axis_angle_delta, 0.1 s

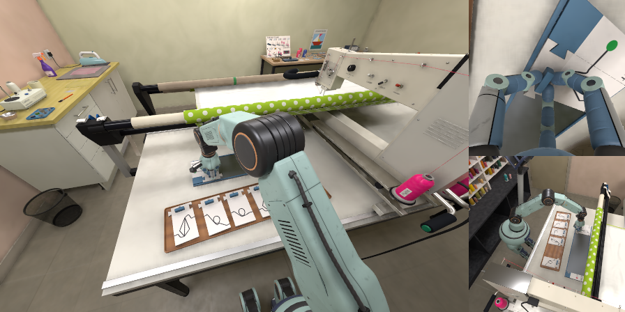R 559 179 28, 6 1 -100, 100 3 6, 13, tips 0 -16 144, 10 9 144, -11 9 144. Base. Head -14 44. Camera 54 190 630, 70 -17 -70, -24 -97 0

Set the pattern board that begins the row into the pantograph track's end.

position: 0.0 0.0 0.0; gripper: 1.9; thumb: 0.0 -0.3 0.0; index: 0.3 0.2 0.0; middle: -0.2 0.1 0.0
base: 0.0 0.0 0.0
